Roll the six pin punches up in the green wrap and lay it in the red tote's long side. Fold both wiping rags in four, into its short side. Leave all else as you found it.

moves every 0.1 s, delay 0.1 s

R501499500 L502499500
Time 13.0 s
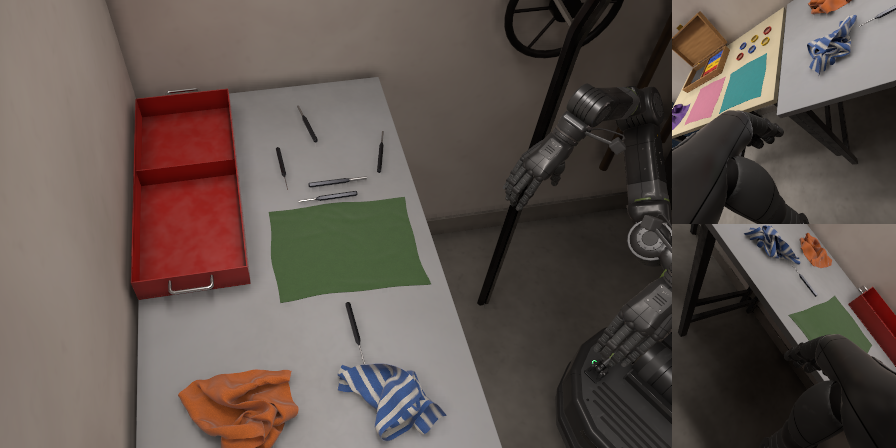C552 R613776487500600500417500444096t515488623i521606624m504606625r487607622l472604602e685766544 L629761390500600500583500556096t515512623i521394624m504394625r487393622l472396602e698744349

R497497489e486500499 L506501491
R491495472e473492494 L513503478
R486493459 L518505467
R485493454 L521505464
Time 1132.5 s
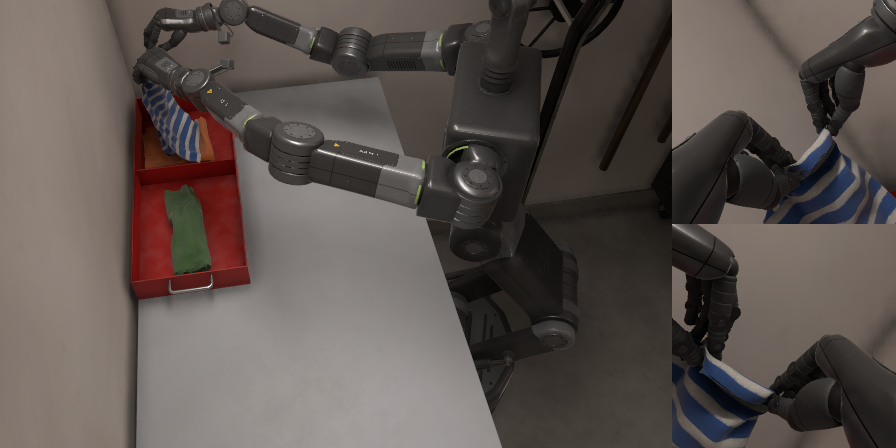C552 R390745577435574487426433490000t516538625i523552626m504552628r488547621l472549609e513748577 L394744553450575544556567451000t517461624i522446627m504447625r487453621l472451609e482716460

L502499498
hold
hold
hold
hold
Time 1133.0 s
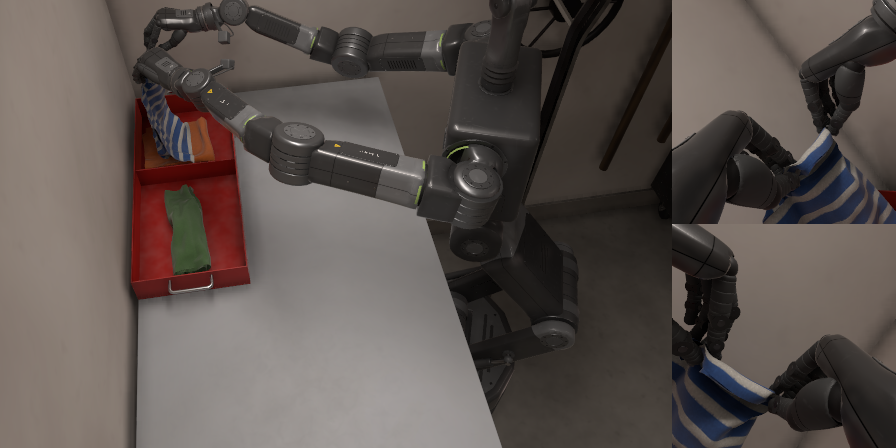C552 R390744577434574487426433490000t516538625i523552626m504552628r488547621l472549609e513748577 L394744553449574543556567451000t517461624i522446627m504447625r487453621l472451609e482716460

hold
R502498499 L503498498
hold
R502498500
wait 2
R502498499
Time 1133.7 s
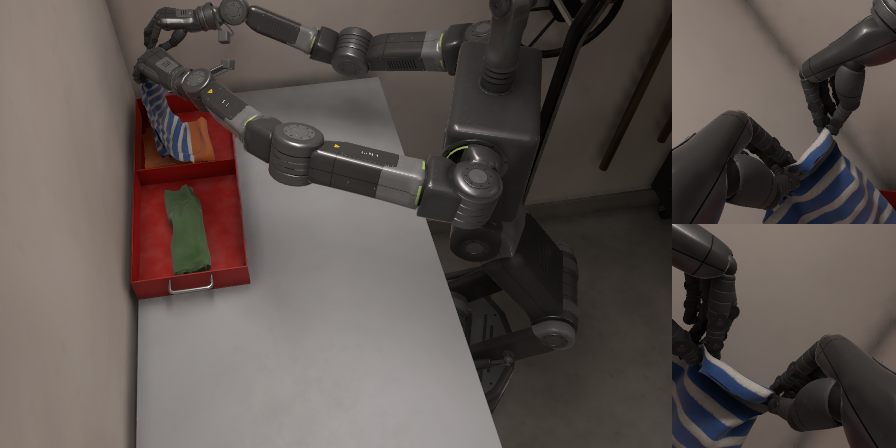C552 R390744577434574487426433490000t516538625i523552626m504552628r488547621l472549609e513748577 L394744553449574543556567451000t517461624i522446627m504447625r487453621l472451609e482716460

hold
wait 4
R506494500 L508494499e499496497
R511489500 L513489500500499500500e499491494
R514485501 L516485500
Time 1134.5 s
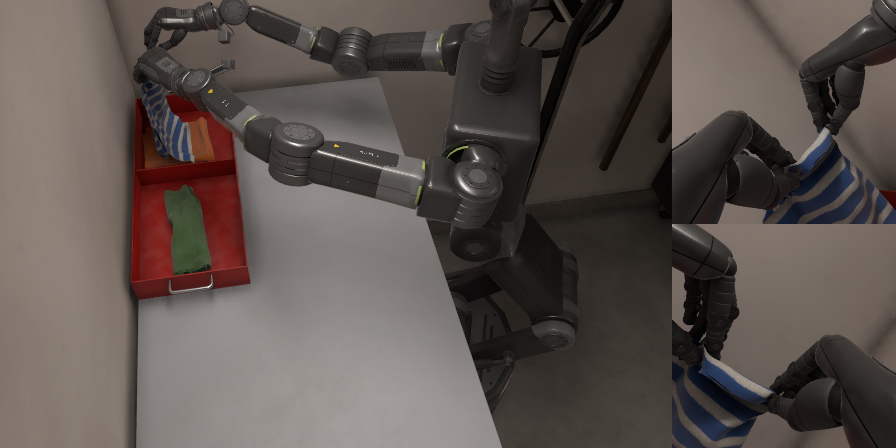C552 R391743577435574487426433490000t516538625i523552626m504552628r488547621l472549609e514749578 L395743553449574543556567451000t517461624i522446627m504447625r487453621l472451609e482715458

R514485501 L516486501500499500500
R514486501500500499500 L515487500500499500500
R513486501 L514487501500499499500
R513486501 L514487501500499499500
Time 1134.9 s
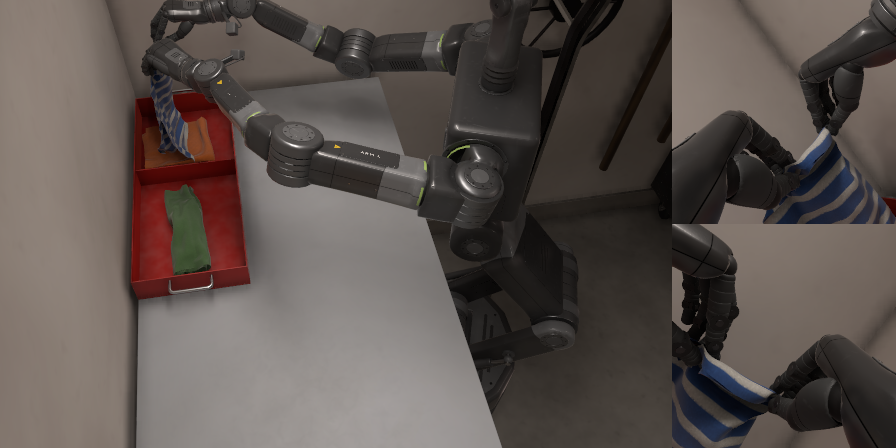C552 R396738578435575487426434490000t516538625i523552626m504552628r488547621l472549609e516751581 L401738554448574542557567453000t517461624i522446627m504447625r487453621l472451609e482711455

R513487501 L515486500499499500500
R514486501 L516486501499499500500
R514486500 L515487501500499500500
R514487501 L516488501500499499500
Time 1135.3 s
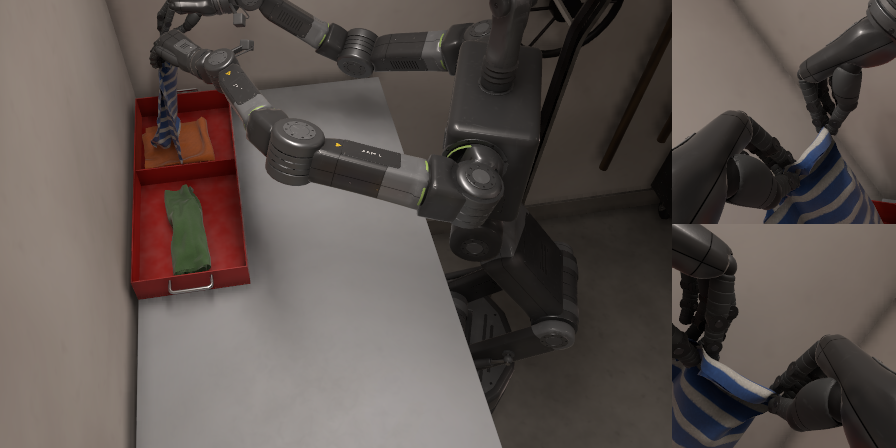C552 R401733578435575487426434490000t516538625i523552626m504552628r488547621l472549609e517753583 L406733554448575541558566453000t517461624i522446627m504447625r487453621l472451609e482707453

R514489501500500499500 L516489501500498499500
R515491501 L517490501e502489500
R515493501 L517493501500499500500
R515496501 L517496501499499500500
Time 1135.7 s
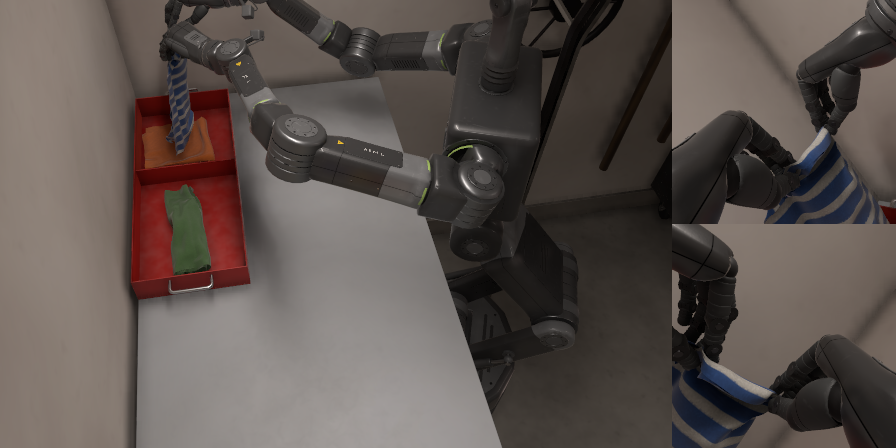C552 R407729579436575487425434491000t516538625i523552626m504552628r488547621l472549609e519755586 L412729555448575540560566454000t517461624i522446627m504447625r487453621l472451609e483703451

R514496501 L517496501500498500500
R514496501 L517497502500498500500
R515497501500500499500 L517497502500498499500
R515497501 L517497502
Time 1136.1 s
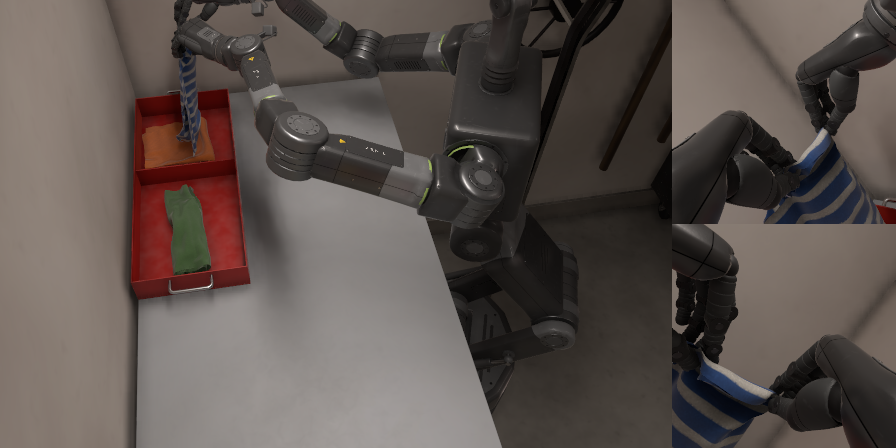C552 R412728580436575487425434491000t516538625i523552626m504552628r488547621l472549609e522757588 L419728556447576538561566456000t517461624i522446627m504447625r487453621l472451609e483702451

R515497501 L517497501500499500500
R515497501 L517497501500498500500
R515496501 L517496501e502493503
R515496501 L517496502499498499500
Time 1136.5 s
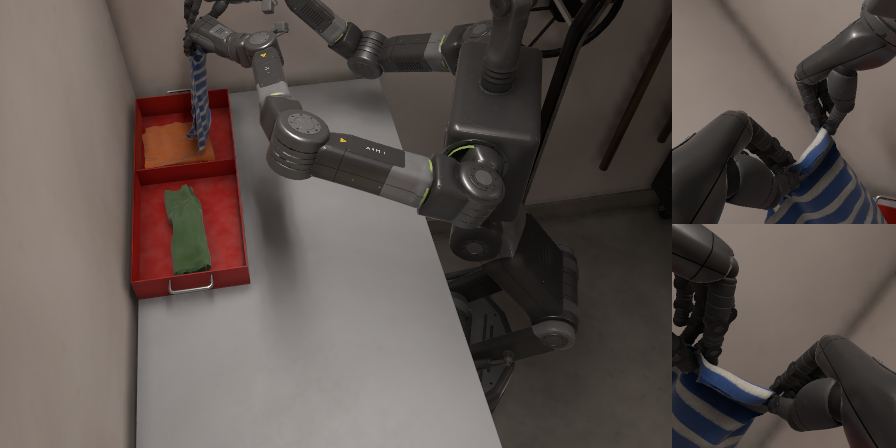C552 R418728580436576487425435491000t516538625i523552626m504552628r488547621l472549609e525760590 L425728557447576537563565457000t517461624i522446627m504447625r487453621l472451609e484700451

R515497501 L517497501
R515497501500500499500 L517498501500498500500
R513497501 L515497501
R509497500 L510497500500499500500
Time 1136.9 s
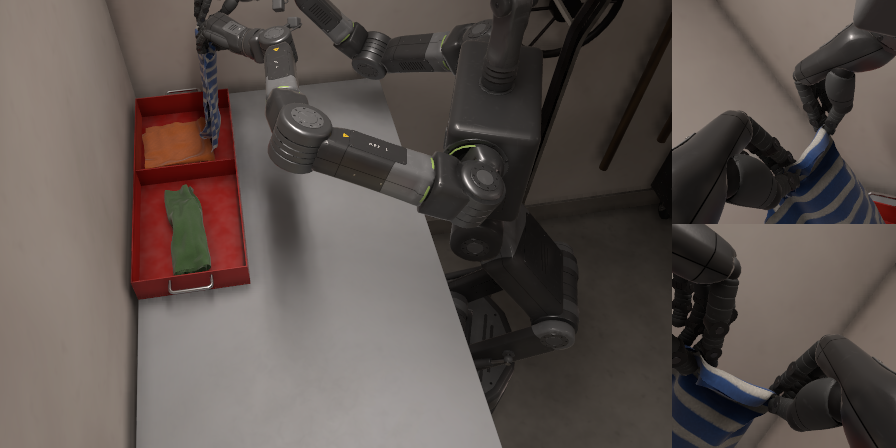C552 R424727581437576487424435491000t516538625i523552626m504552628r488547621l472549609e527762592 L432727558446576535564565459000t517461624i522446627m504447625r487453621l472451609e485698452

L505498499
hold
hold
L501499498
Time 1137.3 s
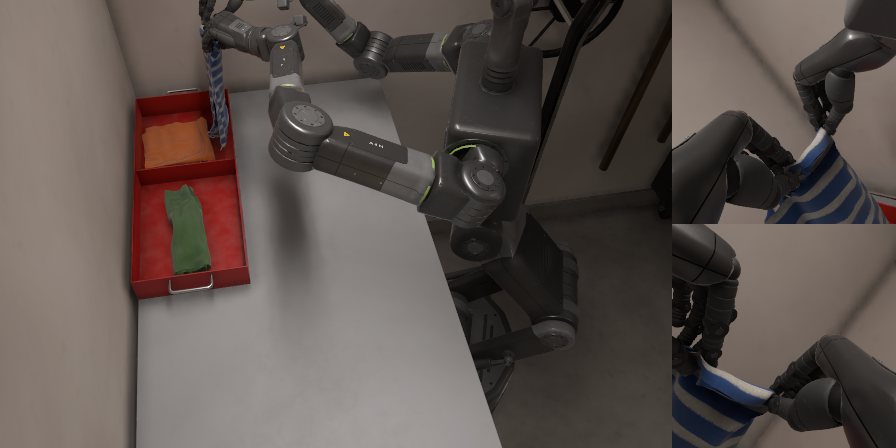C552 R426727581437576487424436491000t516538625i523552626m504552628r488547621l472549609e528762593 L433727558446576535564564459000t517461624i522446627m504447625r487453621l472451609e485698452

hold
hold
hold
hold
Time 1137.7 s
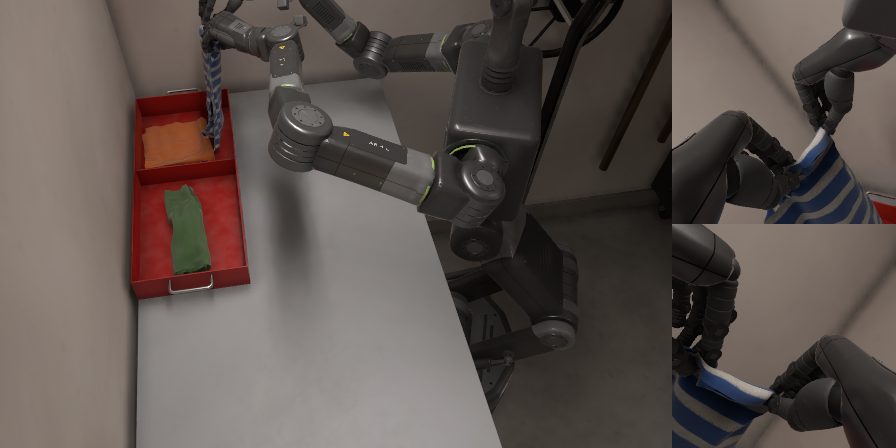C552 R426727581437576487424436491000t516538625i523552626m504552628r488547621l472549609e527762593 L433727558446576535564564459000t517461624i522446627m504447625r487453621l472451609e485698452

hold
hold
hold
R501499499
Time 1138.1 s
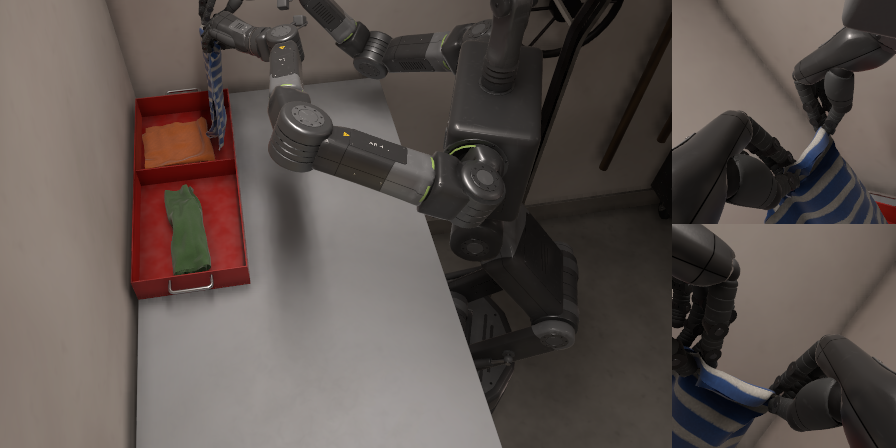C552 R426727581437576487424436491000t516538625i523552626m504552628r488547621l472549609e527762593 L433727558446576535564564459000t517461624i522446627m504447625r487453621l472451609e485698452

hold
hold
hold
hold
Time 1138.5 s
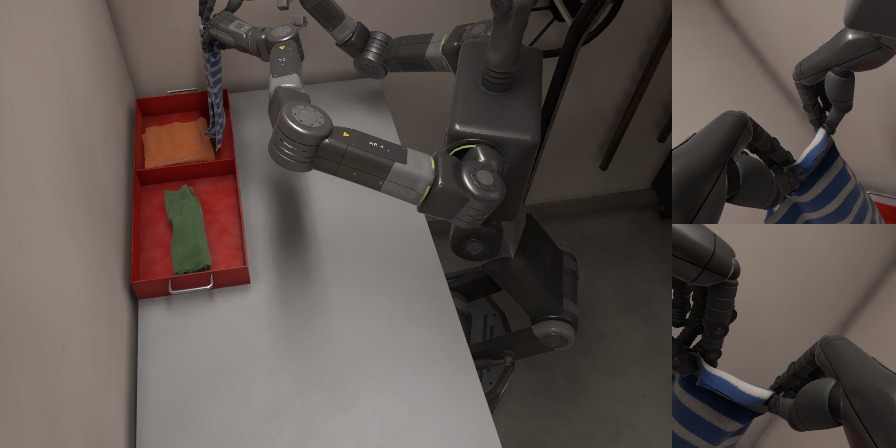C552 R426727581437576487424436491000t516538625i523552626m504552628r488547621l472549609e528762593 L433727558446576535564564459000t517461624i522446627m504447625r487453621l472451609e485698452

hold
hold
hold
hold
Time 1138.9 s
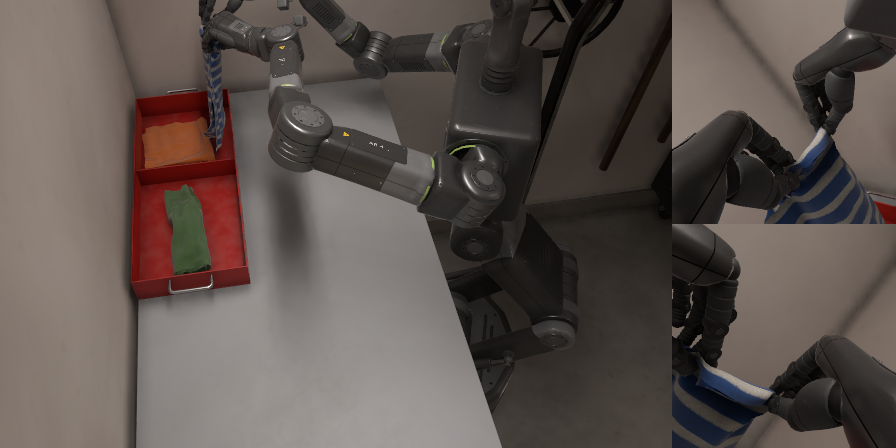C552 R426727581437576487424436491000t516538625i523552626m504552628r488547621l472549609e528762593 L433727558446576535564564459000t517461624i522446627m504447625r487453621l472451609e485698452

hold
hold
hold
hold
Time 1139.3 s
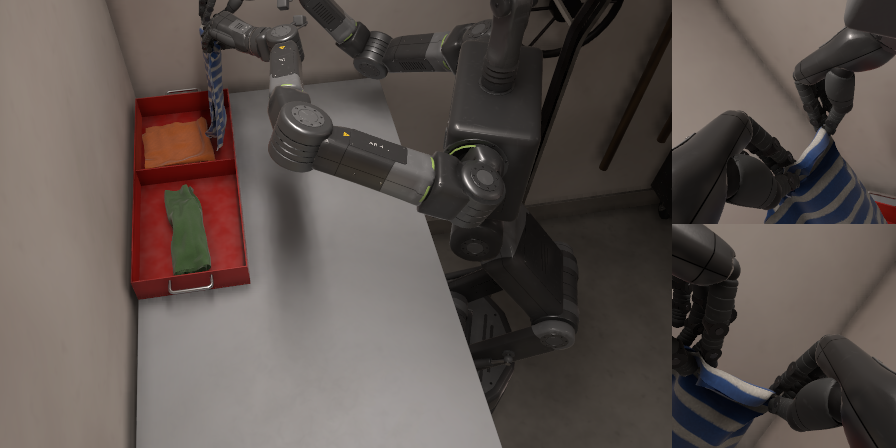C552 R426727581437576487424436491000t516538625i523552626m504552628r488547621l472549609e528762593 L433727558446576535564564459000t517461624i522446627m504447625r487453621l472451609e485698452

hold
hold
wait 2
R501504499 L502504499
R502509500 L503509499
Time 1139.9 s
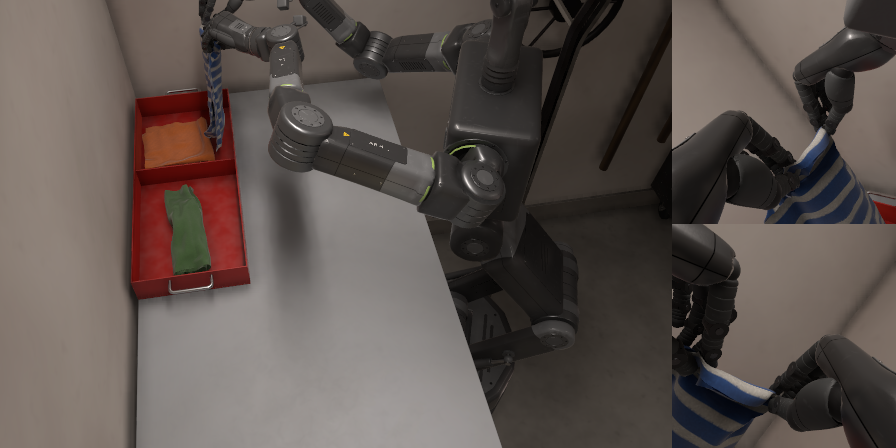C552 R426727581437576487424436491000t516538625i523552626m504552628r488547621l472549609e528762593 L433727558446576535564564459000t517461624i522446627m504447625r487453621l472451609e485698452

R502513500 L503513499
R502513500 L502513499e498507502
R500512499 L499512498e499504501
R497510499 L497510498500501500500
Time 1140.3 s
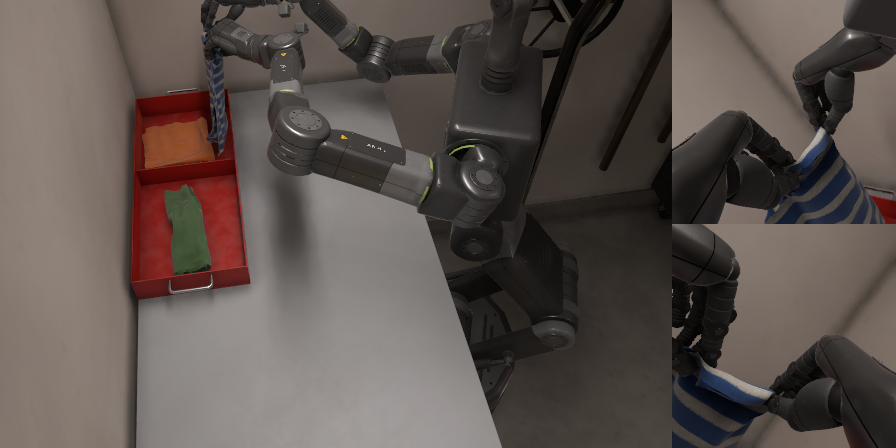C552 R426733582437576487424436491000t516538625i523552626m504552628r488547621l472549609e530766593 L434733559446576535564564459000t517461624i522446627m504447625r487453621l472451609e484701453

R495508498 L495509497
R494508497 L494509496500501500500
R494508498 L493507496500502500500
R494508498 L492507497
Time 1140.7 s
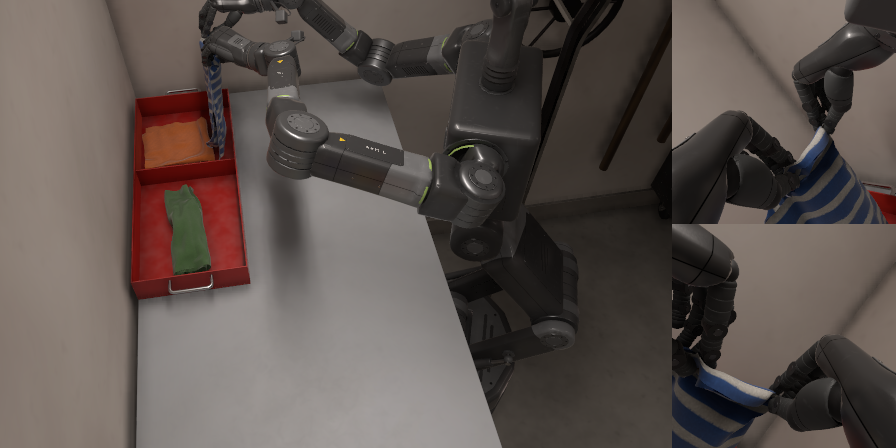C552 R423737581437576487424436491000t516538625i523552626m504552628r488547621l472549609e530767591 L431737558447577536564564457000t517461624i522446627m504447625r487453621l472451609e483704452

R494507498 L492507497
R493507498 L493507497500501500500
R491506498 L491506496
R490505497 L489505495500502500500
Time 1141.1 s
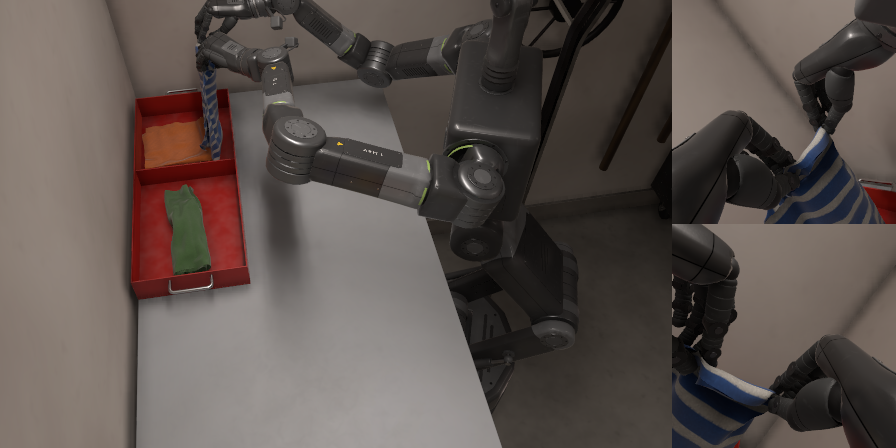C552 R420740581437576487424436491000t516538625i523552626m504552628r488547621l472549609e529767590 L427740558447577536563564456000t517461624i522446627m504447625r487453621l472451609e482707452

R489504497 L487504495
R488503497 L485503495501502501500
R487502497500500501500 L485503496e499506500
R487503497 L485502496501502501500e499504501
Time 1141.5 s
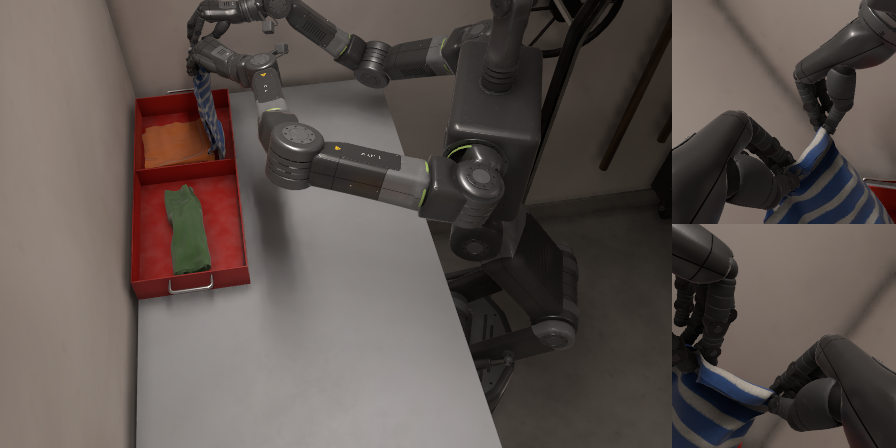C552 R415742580437576487424435491000t516538625i523552626m504552628r488547621l472549609e527766588 L421743557448576538562565455000t517461624i522446627m504447625r487453621l472451609e482709451

R487503497500500501500 L485502496
R487502497 L485503495
R487503497 L486504496500502500500
R487505497500500501500 L485504496501502501500
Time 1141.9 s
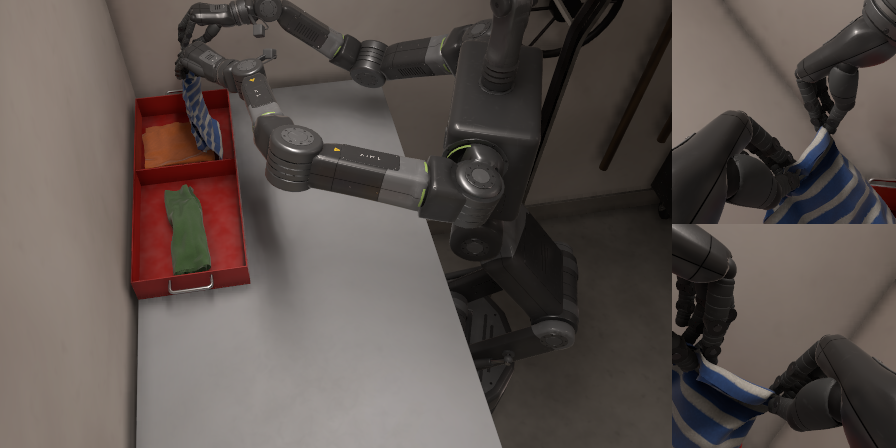C552 R409744580436576486425435490000t516538625i523552626m504552628r488547621l472549609e524763586 L415744556448576539561565454000t517461624i522446627m504447625r487453621l472451609e481711452

R487506497 L485506495501502501500
R488508497 L486509495
R488509497 L486509495500502501500
R488511497500500501500 L487510496
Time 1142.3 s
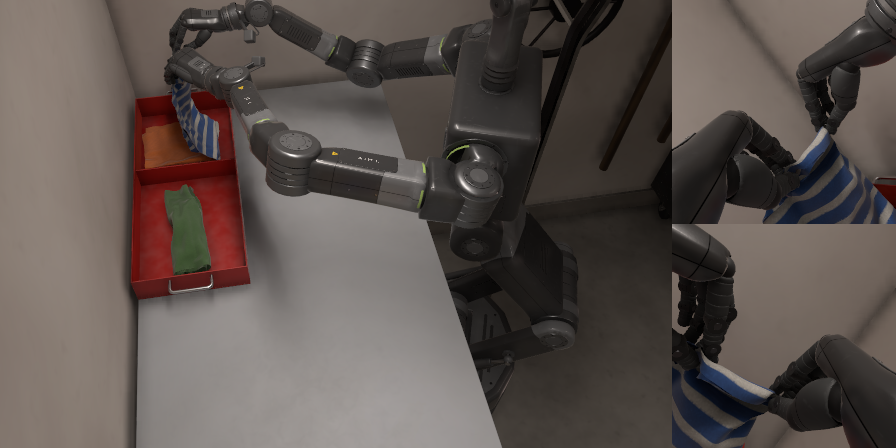C552 R403748579436575486425434490000t516538625i523552626m504552628r488547621l472549609e522761583 L409748555449575541559566453000t517461624i522446627m504447625r487453621l472451609e481716453

R488511497 L486510496501502501500t504460477
R489511497 L487511496
R489510497501501501500 L487511495501502501500
R489511497 L487510496
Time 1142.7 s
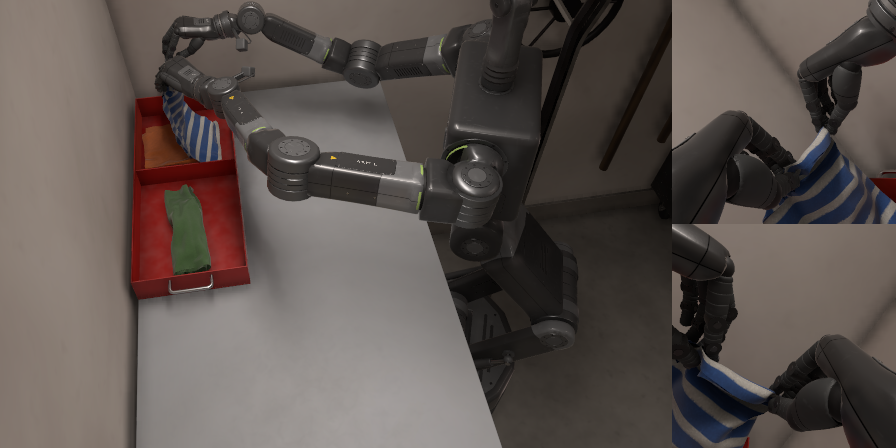C552 R398753578435575486426434490000t516538625i523552626m504552628r488547621l472549609e520760581 L403753554449575543557567452000t517461624i522446627m504447625r487453621l472451609e481721454

R489511497500500501500 L487511496500502501500
R490511497 L488512496501502500500
R490512497500500501500 L488512496501502501500
R491513497 L489512496501502501500
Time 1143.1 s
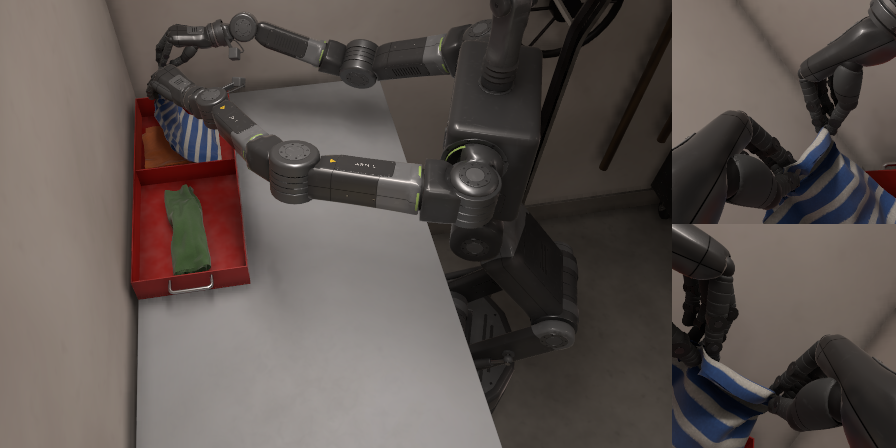C552 R393758578434574486426433490000t516538625i523552626m504552628r488547621l472549609e517757578 L397758553450574545555567451000t517461624i522446627m504447625r487453621l472451609e481727458

R491513497500500501500 L489512496
R491512496 L489512496501502500500
R491513497500501501500 L489513496501502501500
R492511497 L490512495500502501500
